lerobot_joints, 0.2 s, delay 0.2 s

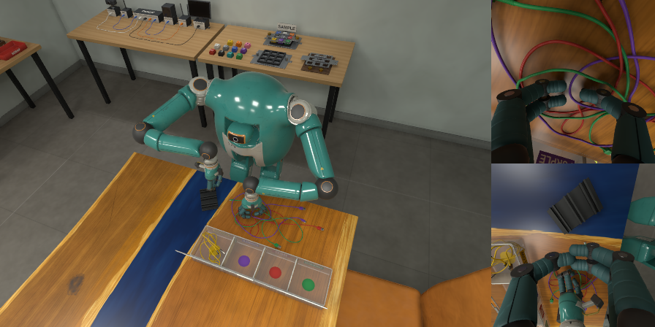R joints 86 44 -73 124 -98 89 96, 331 -56 901, 0 0 -100, -100 -2 0, 0, tips 0 -5 129, 12 3 130, -12 4 130. L joints 58 47 -67 119 59 -88 18, 340 123 766, 1 0 -100, -46 89 -1, 17, tips 0 17 129, 12 -16 131, -12 -16 131. Torso joints 469. Base. Camera 1052 434 2017, -60 -28 -75, -38 93 -4
{"right_j1.pos": 86.3, "right_j2.pos": 44.0, "right_j3.pos": -72.6, "right_j4.pos": 123.9, "right_j5.pos": -97.7, "right_j6.pos": 89.2, "right_j7.pos": 96.4, "right_grip.pos": 0, "right_thumb_x.pos": 0.0, "right_thumb_y.pos": -5.4, "right_thumb_z.pos": 128.7, "right_index_x.pos": 11.5, "right_index_y.pos": 3.1, "right_index_z.pos": 130.3, "right_middle_x.pos": -11.5, "right_middle_y.pos": 3.6, "right_middle_z.pos": 130.3, "left_j1.pos": 58.0, "left_j2.pos": 47.0, "left_j3.pos": -67.1, "left_j4.pos": 119.3, "left_j5.pos": 58.7, "left_j6.pos": -88.3, "left_j7.pos": 18.1, "left_grip.pos": 13, "left_thumb_x.pos": 0.0, "left_thumb_y.pos": 17.3, "left_thumb_z.pos": 129.3, "left_index_x.pos": 11.5, "left_index_y.pos": -16.4, "left_index_z.pos": 130.6, "left_middle_x.pos": -11.5, "left_middle_y.pos": -16.4, "left_middle_z.pos": 130.6, "t1.pos": 469.2, "forward.pos": 0.0, "left.pos": 0.0, "turn_left.pos": 0.0}

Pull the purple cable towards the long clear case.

{"right_j1.pos": 86.3, "right_j2.pos": 44.0, "right_j3.pos": -72.6, "right_j4.pos": 123.9, "right_j5.pos": -97.7, "right_j6.pos": 89.2, "right_j7.pos": 96.4, "right_grip.pos": 0, "right_thumb_x.pos": 0.0, "right_thumb_y.pos": -4.5, "right_thumb_z.pos": 128.1, "right_index_x.pos": 11.5, "right_index_y.pos": 3.1, "right_index_z.pos": 130.1, "right_middle_x.pos": -11.5, "right_middle_y.pos": 3.6, "right_middle_z.pos": 129.7, "left_j1.pos": 57.5, "left_j2.pos": 46.7, "left_j3.pos": -67.6, "left_j4.pos": 118.5, "left_j5.pos": 57.9, "left_j6.pos": -87.7, "left_j7.pos": 17.7, "left_grip.pos": 13, "left_thumb_x.pos": 0.0, "left_thumb_y.pos": 17.4, "left_thumb_z.pos": 129.3, "left_index_x.pos": 11.5, "left_index_y.pos": -16.1, "left_index_z.pos": 131.0, "left_middle_x.pos": -11.5, "left_middle_y.pos": -16.6, "left_middle_z.pos": 130.8, "t1.pos": 469.2, "forward.pos": 0.0, "left.pos": 0.2, "turn_left.pos": 0.0}
